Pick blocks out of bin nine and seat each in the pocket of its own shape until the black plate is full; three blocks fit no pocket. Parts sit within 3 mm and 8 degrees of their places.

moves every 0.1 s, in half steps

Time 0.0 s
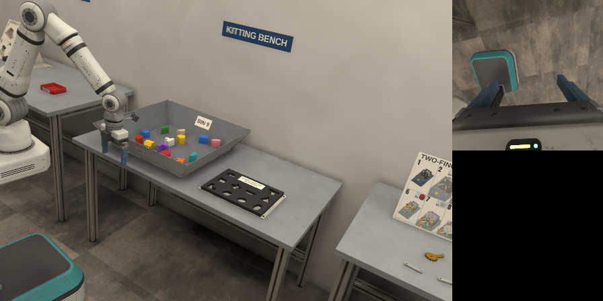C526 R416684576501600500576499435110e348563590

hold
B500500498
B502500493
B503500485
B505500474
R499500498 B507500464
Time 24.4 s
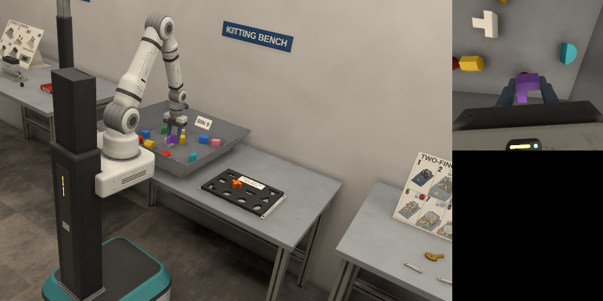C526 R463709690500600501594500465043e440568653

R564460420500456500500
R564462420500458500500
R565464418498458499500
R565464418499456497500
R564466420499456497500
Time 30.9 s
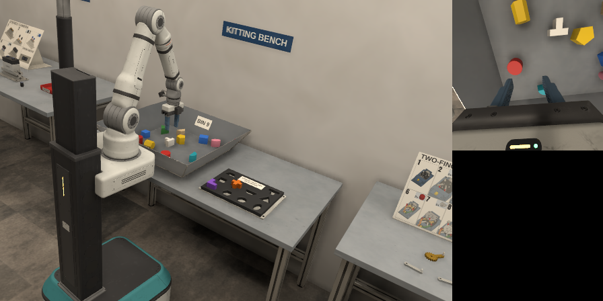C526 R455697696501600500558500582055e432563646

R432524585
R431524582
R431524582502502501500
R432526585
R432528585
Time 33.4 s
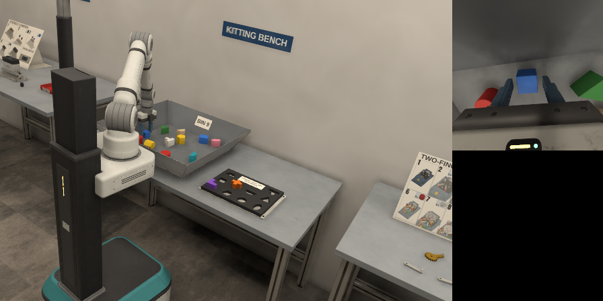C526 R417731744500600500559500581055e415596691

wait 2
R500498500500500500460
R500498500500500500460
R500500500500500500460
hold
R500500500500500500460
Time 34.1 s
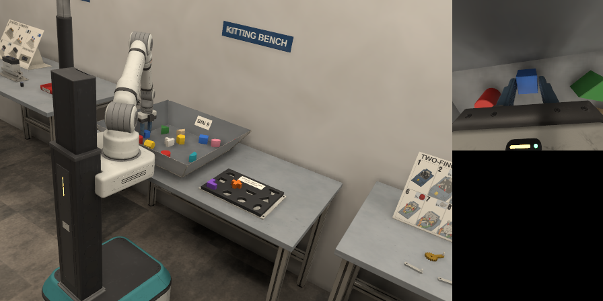C526 R417732744500600500559500581037e415596691

R500500500500500500463
hold
hold
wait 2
R500480500
R501458496
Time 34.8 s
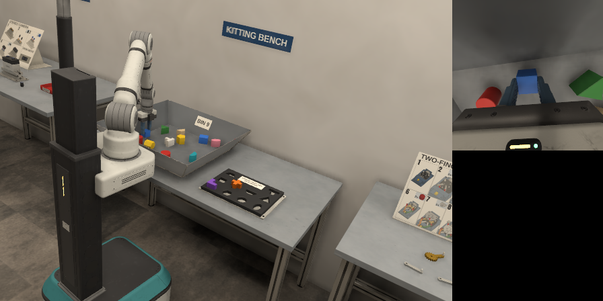C526 R417729744500600500559500581035e415595690

R513442487
R525438475500502500500
R545444458500510500500
R564456441500518500500
R573464434500524500500
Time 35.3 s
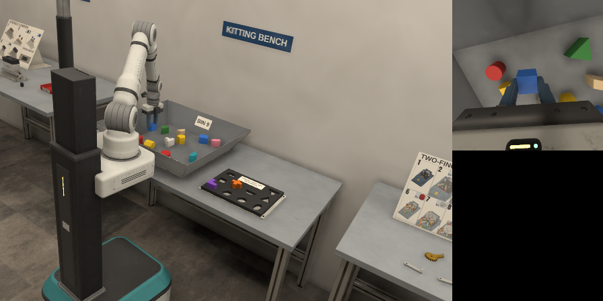C526 R428715733500600501567499575035e421582679

R573468432500528500500
R573470432498528499500
R576470430498528499500
R576472430498530499500
R576472430500530500500
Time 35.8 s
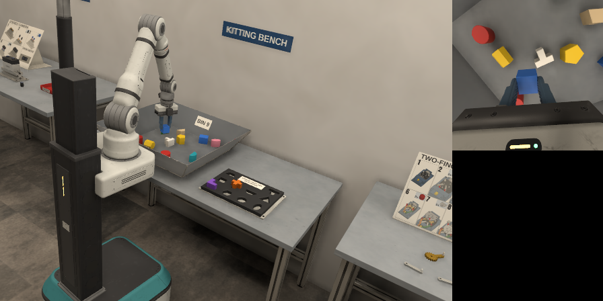C526 R448707714500600500584500554035e431572665

R576472430498530499500
R576474430498530499500
R573476432498528499500
R576476430498528499500
R576474430498530499500
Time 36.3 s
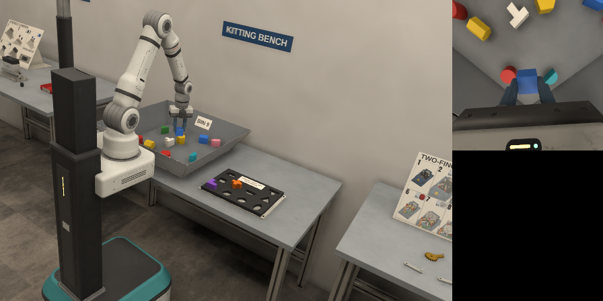C526 R469700694499600500596501529035e439566650

R576474430501530498500
R576476430499528497500
R578476431498528499500
R578478431498530499500
R578478431498530499500
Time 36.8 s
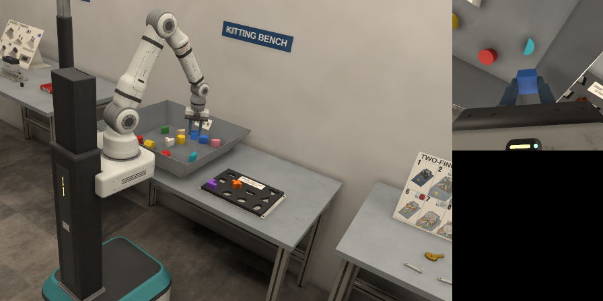C526 R489694675499600500600501501035e445563637

R578478431498528499500
R578480431500528500500
R578486431500530500500
R578494429498530499500
R580508432498528499500
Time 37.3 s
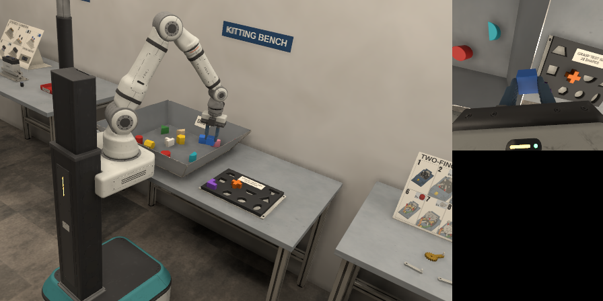C526 R510690656499600501596501474035e452563628

R577524433498528499500
R569546439498530499500
R560566446499530497500
R547584461499526497500
R532594475498522499500
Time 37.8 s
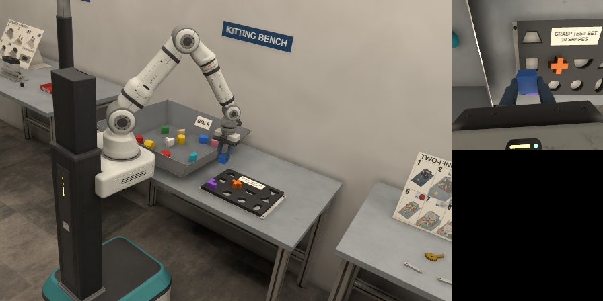C526 R525706641499600500586501450035e469572625

R519594487498514499500
R508586494501506498500
R503564499501502498500
R500542500
R500520500
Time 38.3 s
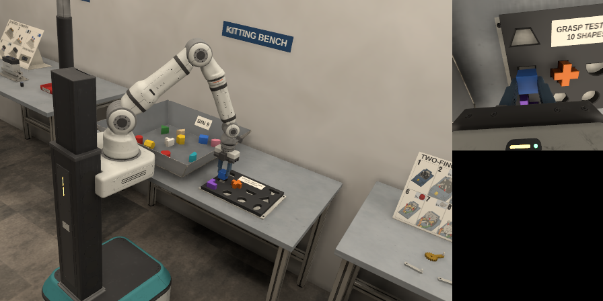C526 R527724640499600500584500446035e483584628

R500506500
hold
hold
R500502500
R497506501
R497510501
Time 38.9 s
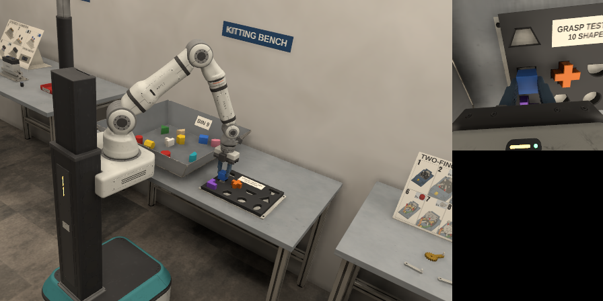C526 R527725640500600500584500446035e484585628

R498510499
R500510500
R500510500
R500512500
R500512500
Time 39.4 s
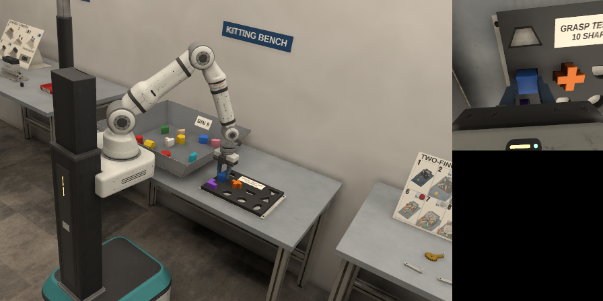C526 R527728640500600500584500446035e486587629

R500510500
R500508500
R500506500
R500504500
R498504499
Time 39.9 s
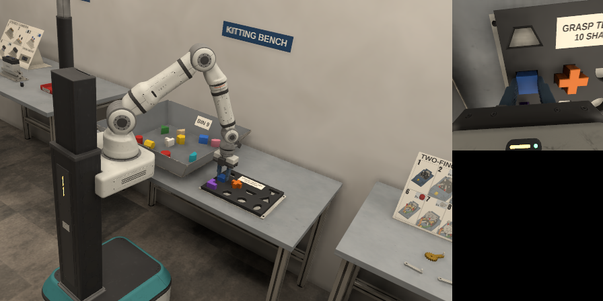C526 R527731640500600500584500446035e487589629

hold
hold
R500500500
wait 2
R500500500
R500500500500500500510
R500500500500500500509
hold
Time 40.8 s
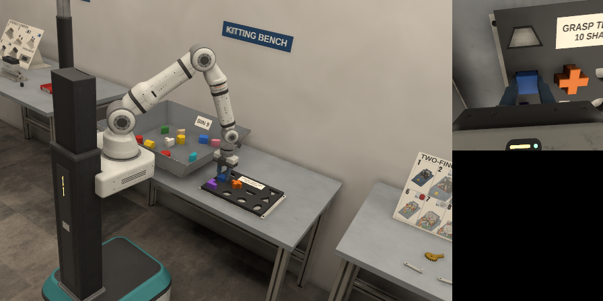C526 R527731640500600500584500446039e487589629

hold
R500492500
R500476500
R498452499
R497424501
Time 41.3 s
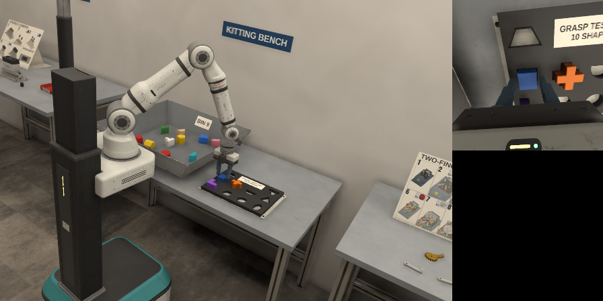C526 R527725640500600500584500446044e484585628

R494406506500498500500
R489398515500496500500
R478402528500494500500
R464414545500494500500
R453434560500494500500
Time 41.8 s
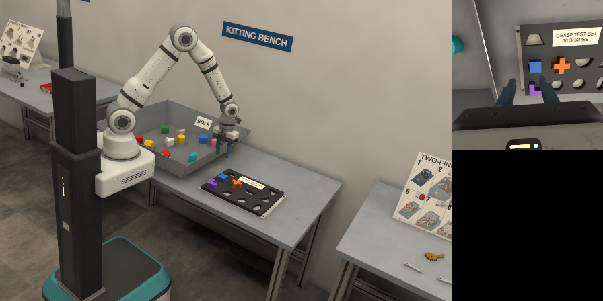C526 R522700646501600500586500449044e465570627

R442462573499494502500
R436488580499494502500
R434510584500494500500
R435524582502494501500
R437534580502494501500
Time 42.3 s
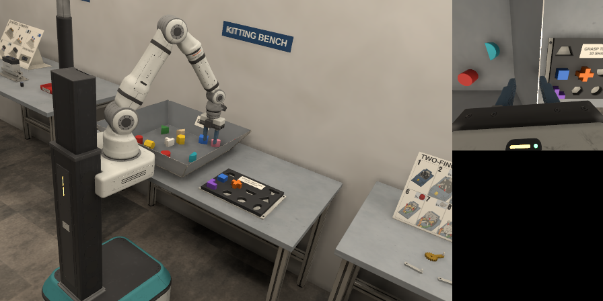C526 R505697668501600500589499454044e455567636

R438542578
R439550577500496500500
R446556568502494501500
R459564554
R472562535502498501500
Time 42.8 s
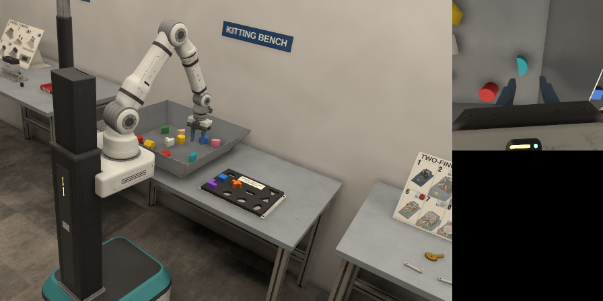C526 R491711687500600500591500458044e456574652

R486552516
R496534505
hold
R501504498
R501500498500500500500
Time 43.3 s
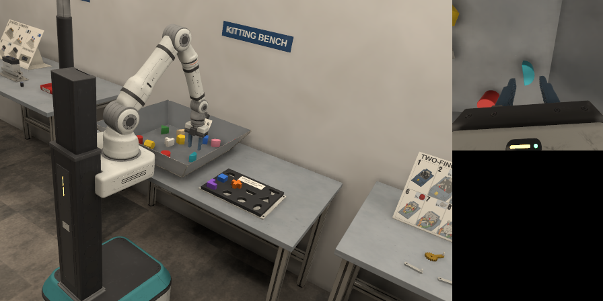C526 R489719689500600500591500458044e459578657

R500500500
hold
R500504500
R501514498
R503528497
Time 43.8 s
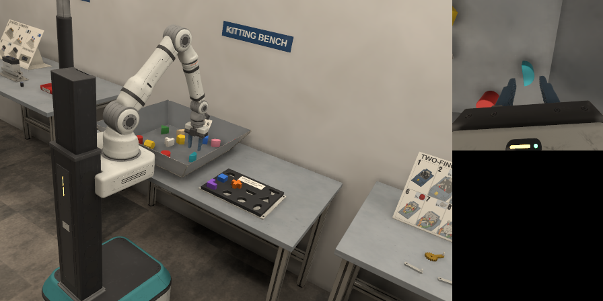C526 R489720689500600500591500458044e459579658

R503538497
R501542498
R500538500
R500528500
R500518500
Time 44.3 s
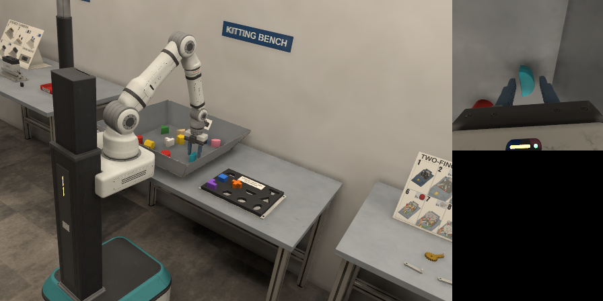C526 R489730689500600500591500458044e464586662

R500510500
hold
hold
R500500500500500500460
R500500500500500500460
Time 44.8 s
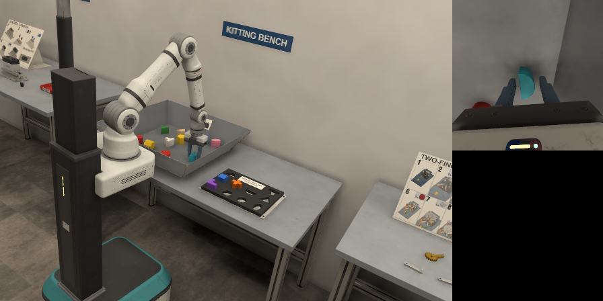C526 R489732689500600500591500458044e465587663

R500500500500500500460
R500500500500500500462
hold
hold
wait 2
R500482500
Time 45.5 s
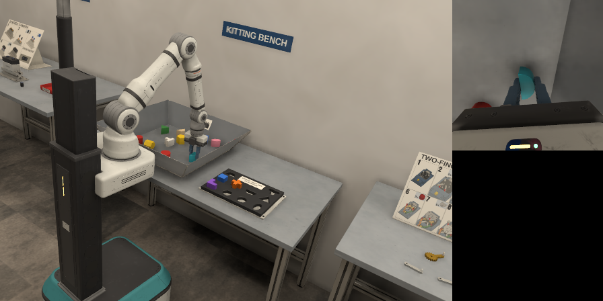C526 R489732689500600500591500458025e465587663

R500460500
R501432498500502500500
R504412495499508502500
R510402489499522502500
R520402479500534500500
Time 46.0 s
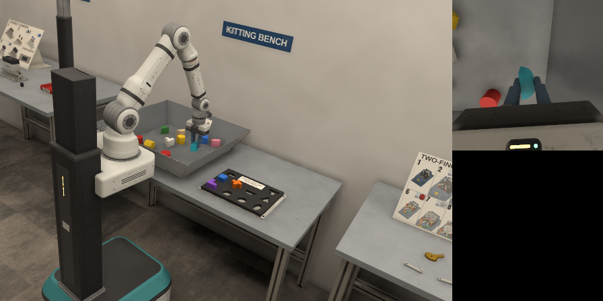C526 R490713688500600501587500451025e457575653

R535412465498542499500
R547424454498544499500
R559442444500544500500
R567458438500544500500
R571474433498544499500
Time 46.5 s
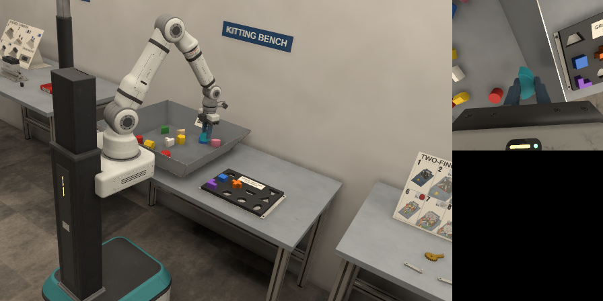C526 R504694675500600501561501420025e453566637

R574486430498544499500
R575496428500544500500
R575506428500544500500
R575512428498544499500
R575516428498546499500
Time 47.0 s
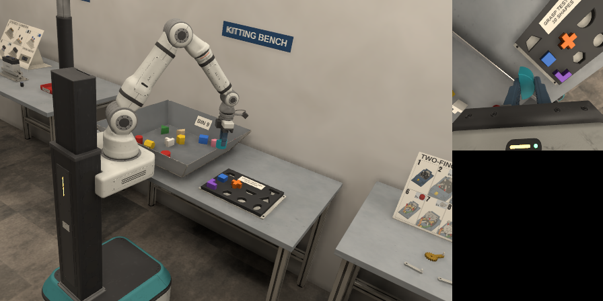C526 R524694655500600501523501403025e463569629

R572520429498546499500
R572522429498544499500
R573524432498544499500
R573528432501544498500
R571534433501544498500
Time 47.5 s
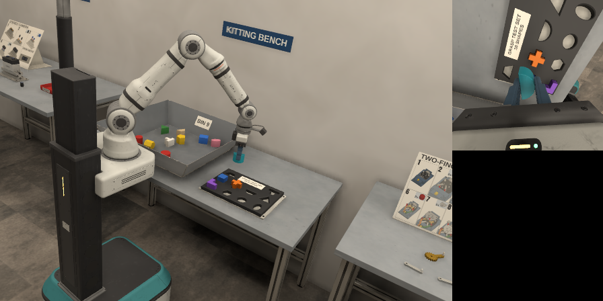C526 R543700635499600500480500402025e477577622

R566540434498544499500
R563552439498542499500
R556564445498538499500
R540570463501526498500
R521570480501512498500
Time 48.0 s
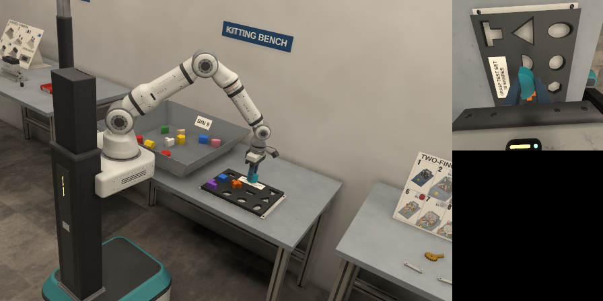C526 R559715620499600501447500415025e492592615

R509558492
R503540499
R500520500
hold
R500498500500502500500
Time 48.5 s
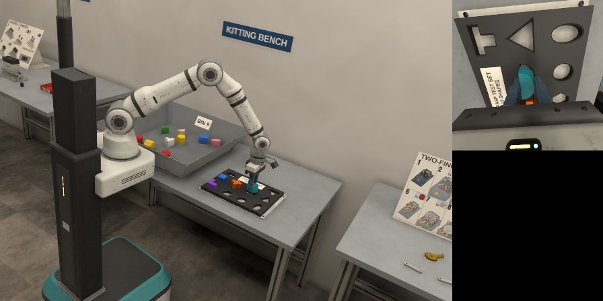C526 R560725619500600500446500416025e497598614

hold
hold
hold
R500504500500498500500
R498508499501496498500
R498510499
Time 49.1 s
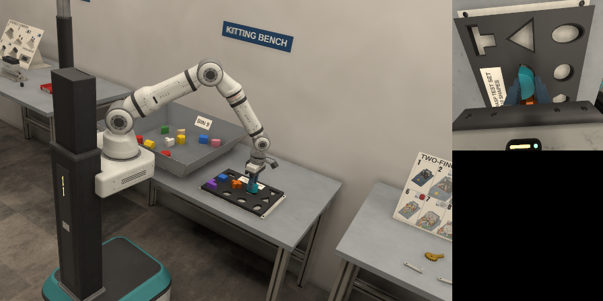C526 R560725619500600500447500415025e497598614

R500510500
R500512500
R500512500
R500510500
R500510500
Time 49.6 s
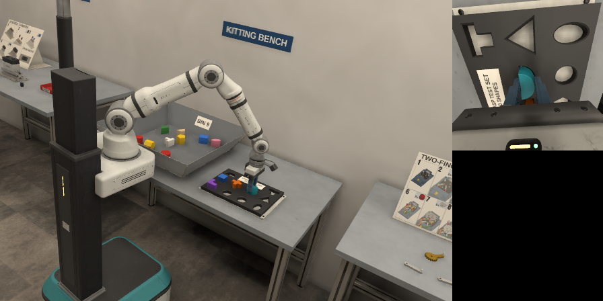C526 R560728619501600501447501415025e498600614

R500510500
R500508500
R500506500
R500504500
hold
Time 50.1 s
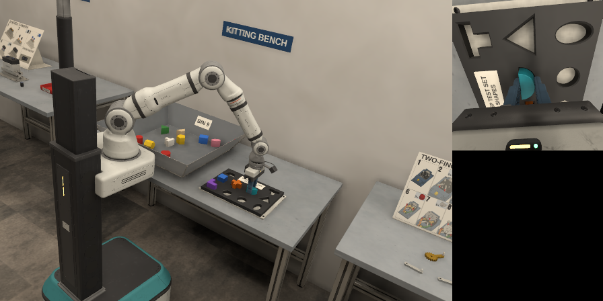C526 R560731619501600501447501415025e499601614

hold
R500500500500500500510
hold
hold
hold
R500496500
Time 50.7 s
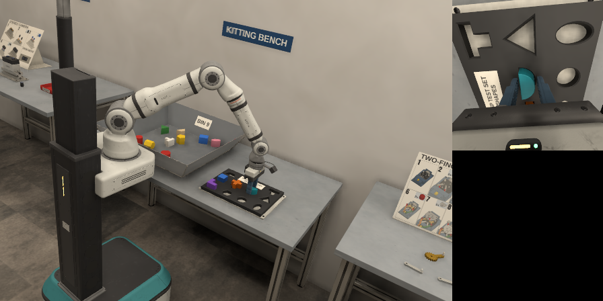C526 R560731619501600501447501415035e499601614

R500478500
R497456501
R494428506500498500500
R489412515500496500509
R475410536500490500500
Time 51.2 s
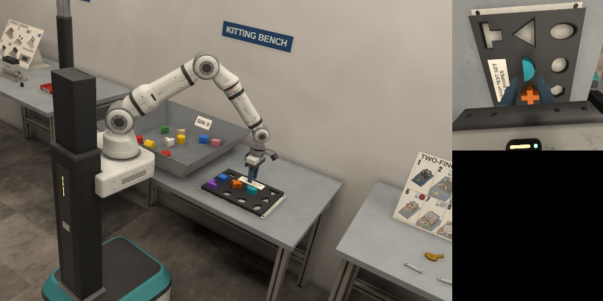C526 R558714621501600501449501414038e492592615

R463420555500484500500
R453438571499482502500
R447454577499480502500
R443466584499478502500
R441474588500478500500
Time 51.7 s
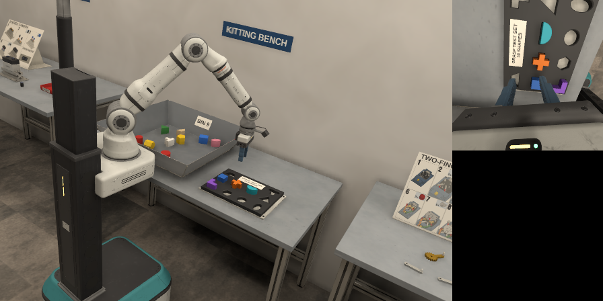C526 R544700642501600500466500406044e479579624

R441482588500480500500
R439486587500480500500
R439490589501478503500
R439496589501478503500
R441500588500480500500
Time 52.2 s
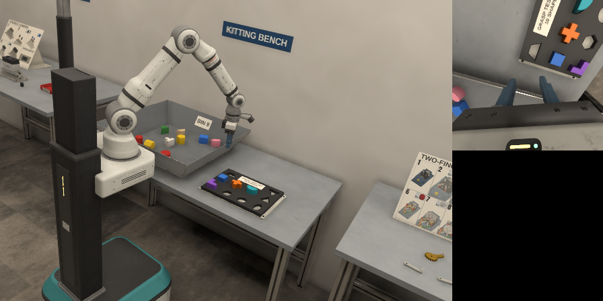C526 R530697664500600500483500401044e469574635

R441500590500480500500
R439502589502478501500
R441504588502478501500
R441506588500480500500
R441508590499480502500
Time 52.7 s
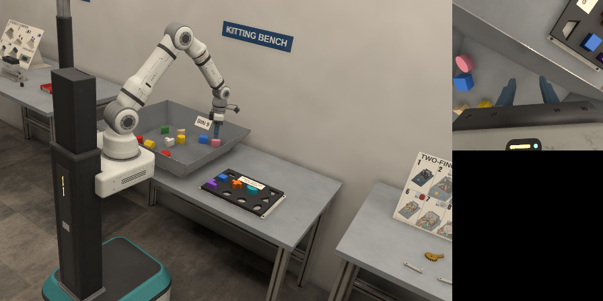C526 R512698691501600499505499400044e461575647

R439510589501478503500
R439510589502478501500
R441510590502480501500
R441512588500480500500
R441514588500478500500
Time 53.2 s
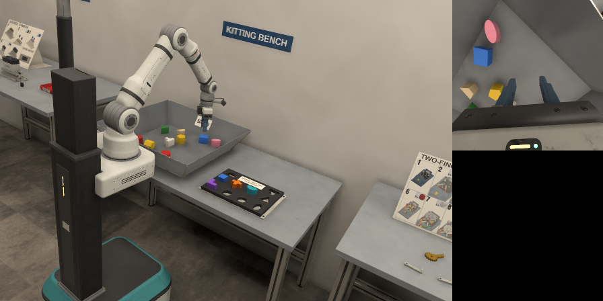C526 R496702716501600499524499403044e455579661

R439514587502478501500
R441514588502480501500
R441516588502480501500
R441518590500478500500
R441520588500478500500
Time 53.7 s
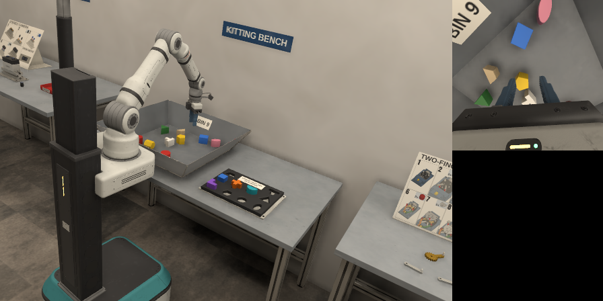C526 R480706740501600499544499410044e448587675

R441524588502480501500
R443528584501484503500
R449536576502488501500
R458542562500494500500
R475542536500498500500
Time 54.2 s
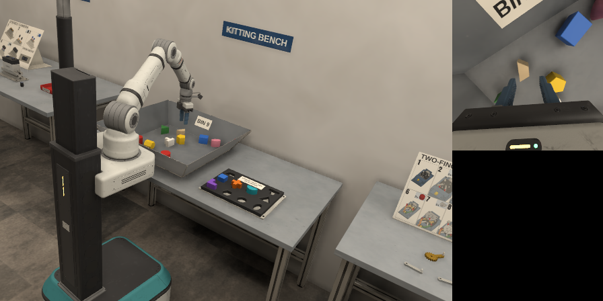C526 R466716760500600499553499415044e442600689

R491536514
R500520500502500501500
R500506500
hold
hold
R498510499
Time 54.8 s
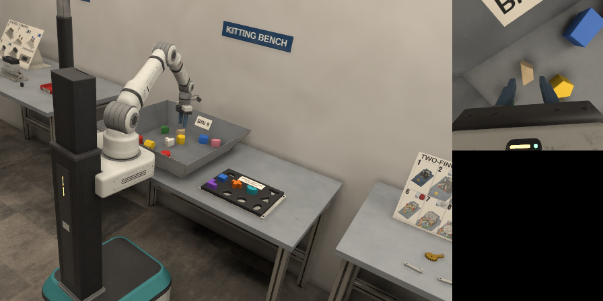C526 R466719761500600500554500416044e442604691

R498522499
R498534499
R498540499
R498538499
R500530500
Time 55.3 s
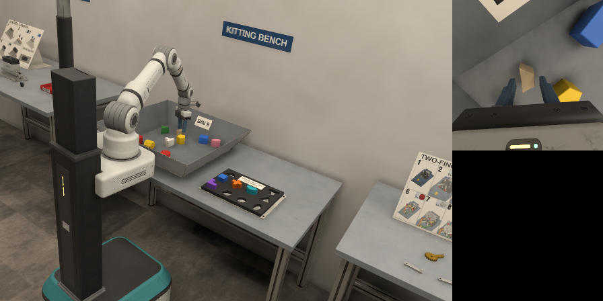C526 R466728761500600500554500416044e443609694

R500518500
R500512500
R500506500
hold
R500498500500500500460
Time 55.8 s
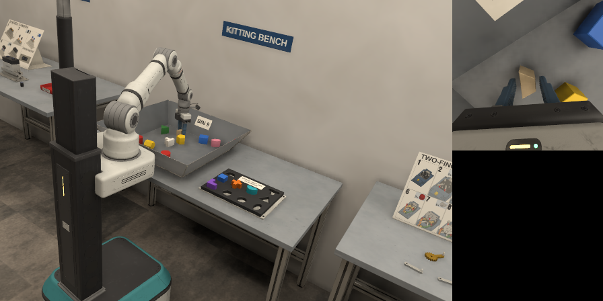C526 R466731761500600500554500416044e443611695

R500498500500500500460
R500500500500500500460
R501500498500500500461
hold
hold
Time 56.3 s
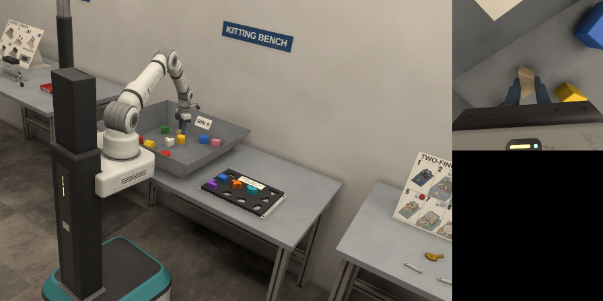C526 R466731761500600500554500416025e443611695

hold
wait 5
R500478500
R501456498
R506436489500496500500
R516430476500492500500
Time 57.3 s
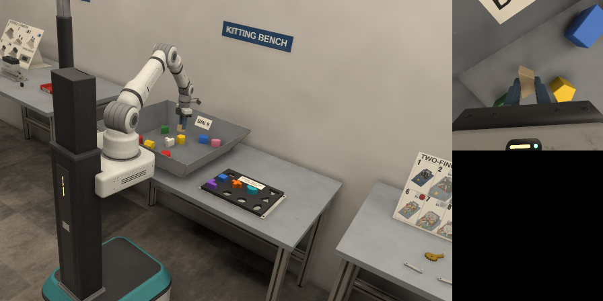C526 R467721759500600500555500417025e443606692

R533434452500482500500
R548446432500470500500
R556456420500462500500
R557464416499458502500
R557468416498456499500
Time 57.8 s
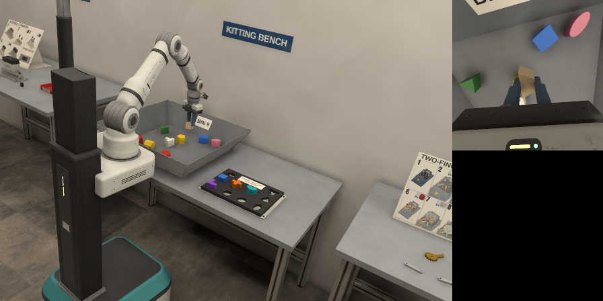C526 R479709742500600501576501435025e448590678

R559470416498456499500
R558472414500456500500
R558472414500456500500
R560472415498456499500
R559472416498456499500
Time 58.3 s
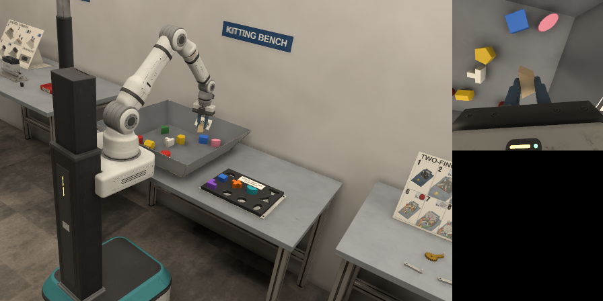C526 R496701716500600500597500475025e454580663

R559474416500456500500
R560472415500456500500
R560472415500456500500
R560472415498454499500
R559472416498454499500
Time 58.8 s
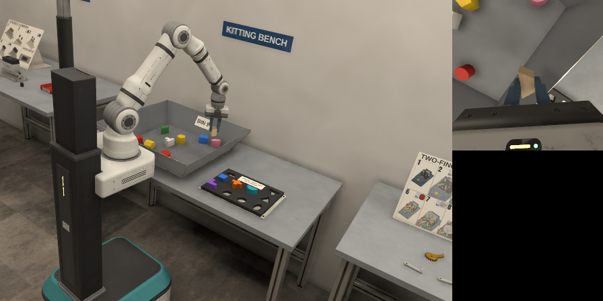C526 R513693693500600500599500517025e459574649

R557474416500456500500
R558476414500456500500
R560482415500456500500
R562498415500456500500
R559518418498456499500
